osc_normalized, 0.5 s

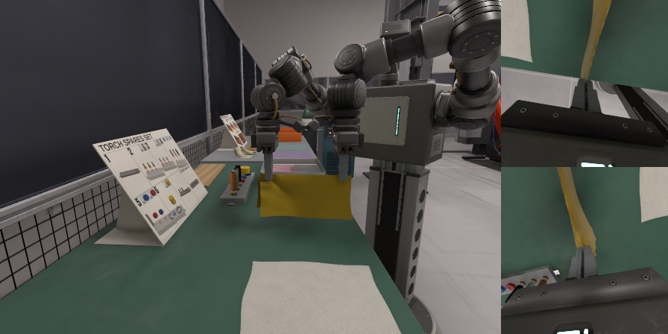R 636 -49 157, 0 1 -100, 77 64 0, 2. L 509 101 157, 0 0 -100, -77 -64 0, 3. Base. Camera 1139 477 349, -62 -75 -23, -76 64 -3

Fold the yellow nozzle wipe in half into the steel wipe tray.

[0.001, -0.003, 0.157, 0.000, 0.000, 0.000, 0.95, 0.000, 0.000, 0.159, 0.000, 0.000, 0.000, 0.96, 0.000, 0.000, 0.000]
